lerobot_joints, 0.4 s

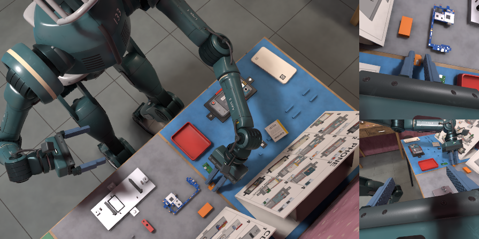R joints -13 32 43 139 -66 89 -49, 287 -232 201, 35 88 -32, 94 -30 18, 110. L joints 67 4 -62 44 -87 71 -67, 586 -56 22, -5 -67 -74, -100 7 1, 21. Torso joints 330. Base. Camera 791 -321 1400, -29 24 -93, 73 68 -5
{"right_j1.pos": -13.2, "right_j2.pos": 32.5, "right_j3.pos": 43.2, "right_j4.pos": 138.9, "right_j5.pos": -66.1, "right_j6.pos": 89.3, "right_j7.pos": -48.9, "right_grip.pos": 100, "left_j1.pos": 66.6, "left_j2.pos": 4.4, "left_j3.pos": -61.7, "left_j4.pos": 44.2, "left_j5.pos": -86.6, "left_j6.pos": 71.0, "left_j7.pos": -66.9, "left_grip.pos": 19, "t1.pos": 329.9, "forward.pos": 0.0, "left.pos": 0.0, "turn_left.pos": 0.0}

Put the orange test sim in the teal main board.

{"right_j1.pos": -13.2, "right_j2.pos": 32.5, "right_j3.pos": 43.2, "right_j4.pos": 138.9, "right_j5.pos": -66.1, "right_j6.pos": 89.3, "right_j7.pos": -48.9, "right_grip.pos": 100, "left_j1.pos": 65.9, "left_j2.pos": 4.4, "left_j3.pos": -61.8, "left_j4.pos": 43.9, "left_j5.pos": -86.8, "left_j6.pos": 70.2, "left_j7.pos": -67.1, "left_grip.pos": 19, "t1.pos": 329.9, "forward.pos": 0.0, "left.pos": 0.0, "turn_left.pos": 0.0}
